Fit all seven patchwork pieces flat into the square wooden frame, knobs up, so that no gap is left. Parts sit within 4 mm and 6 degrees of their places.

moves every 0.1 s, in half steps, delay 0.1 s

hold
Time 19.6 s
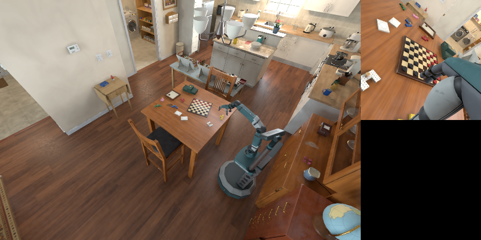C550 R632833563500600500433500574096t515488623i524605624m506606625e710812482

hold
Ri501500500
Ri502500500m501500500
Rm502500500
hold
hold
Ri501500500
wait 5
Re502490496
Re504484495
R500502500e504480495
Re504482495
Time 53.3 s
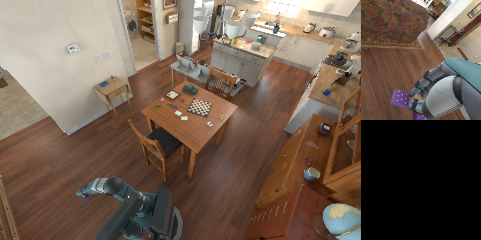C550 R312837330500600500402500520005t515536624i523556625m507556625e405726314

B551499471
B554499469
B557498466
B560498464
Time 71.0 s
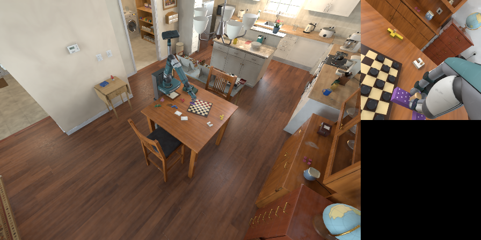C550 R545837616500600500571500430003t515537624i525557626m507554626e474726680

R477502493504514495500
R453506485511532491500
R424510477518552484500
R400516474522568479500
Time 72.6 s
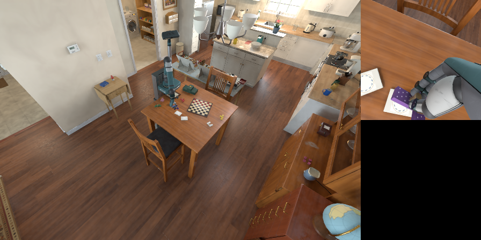C550 R486853602557581514430557457004t516537624i524557626m507554626e464728668

R424526485548574508500
R426526488547574510500
R428528491546574513500
R429528493546574516500
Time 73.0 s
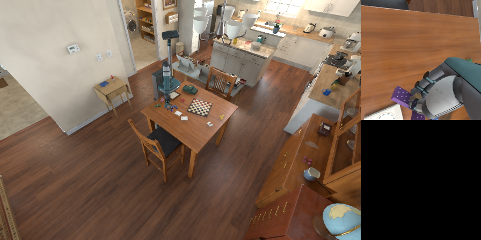C550 R469858599559580510420557518004t516537624i524557626m507554626e459735653

R430528498543572520500
R427528501541574524500
R425530505539574527500
R422532507535574530500
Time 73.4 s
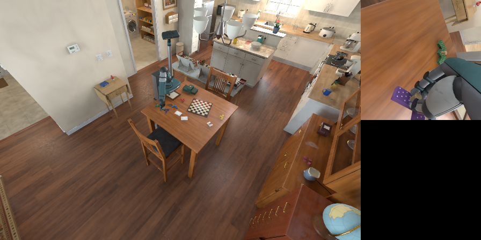C550 R453864598552585505439533572004t516537624i524557626m507554626e452745640

R419532511532574534500
R420534516528572537500
R426534521525566536500
R435536520522560534500
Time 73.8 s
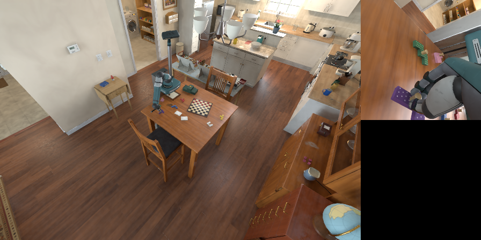C550 R435871601533594503482503598004t516537624i524557626m507554626e441756632

R455534515513542525500
R475528509508526516500t500504499i499495498
R492518503
R502508499t500503499i500496499
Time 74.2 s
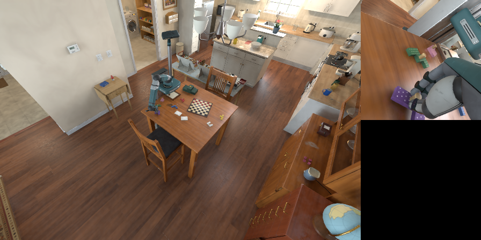C550 R423878604517598506515491598004t516537624i524557626m507554626e434763629

Rt501501500i500499500
Rt501499500i500501500m500501500
R502496499t501497500i500503500m500503500
R502496499t500495500i499505500m500506500
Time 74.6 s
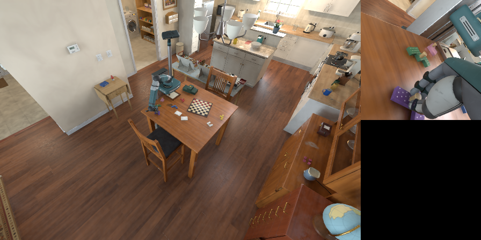C550 R423879604516598506516491598005t516536624i524558626m507554626e434763628

R502496499t500489500i499511500m500513500
R500496500500500500500t499492500i499508499m500511500
R500490500t499496500i500504499m500506500
R501484502
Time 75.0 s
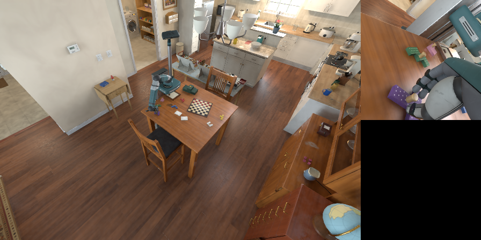C550 R423878604516598506516491598024t516527624i523567626m507566626e434763628

R501478502
R500476500
R500482500
hold
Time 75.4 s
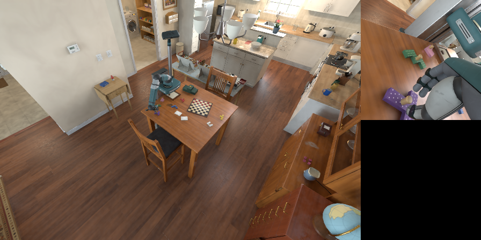C550 R424874604516598506516491598025t515527624i524567625m507567626e435760630

hold
hold
R512496497496492498500
R529490493490482492500
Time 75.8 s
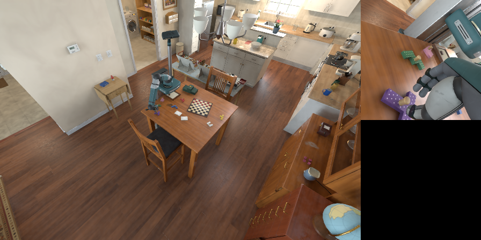C550 R424873604516598506516491598025t515527624i524567625m507567626e435760630

R552486488482466487500
R569484482478454483500
R580484480475446480500
R581488479475444480500
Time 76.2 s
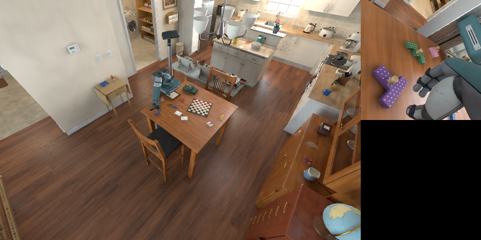C550 R436870601525597499489504599025t515527624i524567625m507567626e442754633

R580492477477442479500
R580494477477442479500
R580494477477440479500
R579494475478440481500
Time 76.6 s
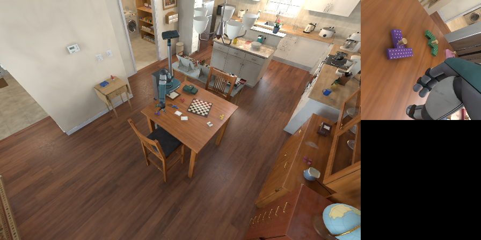C550 R454869596540591497452524584025t515527624i524567625m507567626e453749636

R581496474478440481500
R580498473479440482500
R580498473479440482500
R582498472480440484500
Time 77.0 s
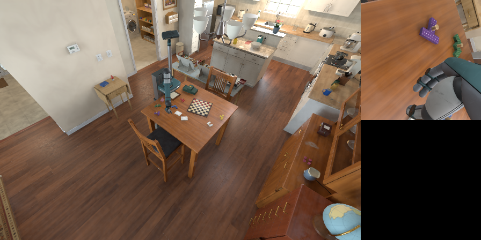C550 R473868591552585504426543551025t515527624i524567625m507567626e462746638

R583498471480438484500
R583498471481438486500
R584500472481438486500
R588500470480438487500
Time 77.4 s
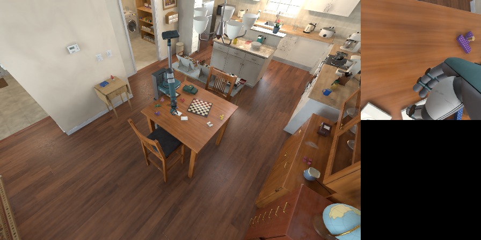C550 R491867585557581518418556509025t515527624i524567625m507567626e470746639

R590500471481438489500
R592498470479440490500
R592500470479440490500
R593500471477438491500
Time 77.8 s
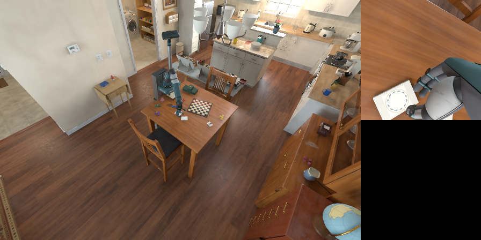C550 R510867580552579531429561465025t515527624i524567625m507567626e478749639

R595500470479438492500
R598500471477438493500
R600500471477440493500
R602500473475440495500
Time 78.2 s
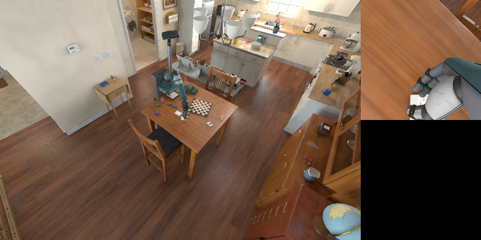C550 R530867574539583540457555429025t515527624i524567625m507567626e486753638

R604502474473440496500
R604502474475440497500
R605502475473440498500
R605502475470442498500
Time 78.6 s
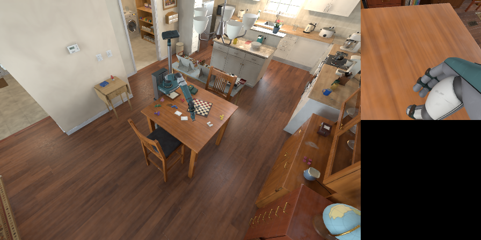C550 R551868568523589539495541409025t515527624i524567625m507567626e495760637

R606504477468442499500
R606506477469442501500
R608508476468444502500
R606510477465446501500
